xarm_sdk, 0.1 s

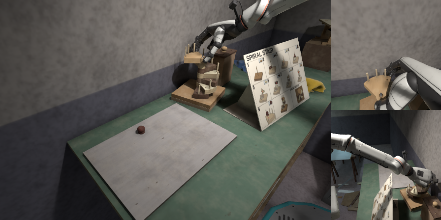R 787 -216 1060, 43 37 -83, 71 -70 5, 92, tips 21 11 177, 34 122 178, 8 125 178, -15 61 79, -31 60 72. Base. Camera 525 635 1349, 38 -73 -56, -89 -46 -1
arm.set_servo_cartesian([787.3, -216.4, 1060.3, 176.2, -34.2, 47.3])
arm.set_gripper_position(572)
arm.move_thumb(20.9, 10.7, 176.6)
arm.move_index(34.5, 122.2, 178.5)
arm.move_middle(8.4, 125.2, 178.3)
arm.move_ring(-14.7, 60.6, 79.4)
arm.move_little(-31.4, 59.9, 72.0)
base.move(0.0, 0.0, 0.0)

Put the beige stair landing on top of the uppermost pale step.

arm.set_servo_cartesian([786.5, -217.0, 1059.5, 176.1, -34.0, 47.6])
arm.set_gripper_position(564)
arm.move_thumb(20.9, 9.7, 176.6)
arm.move_index(34.5, 123.2, 178.5)
arm.move_middle(8.4, 126.2, 178.3)
arm.move_ring(-14.9, 60.6, 79.4)
arm.move_little(-30.6, 59.3, 72.2)
base.move(0.0, 0.2, 0.0)
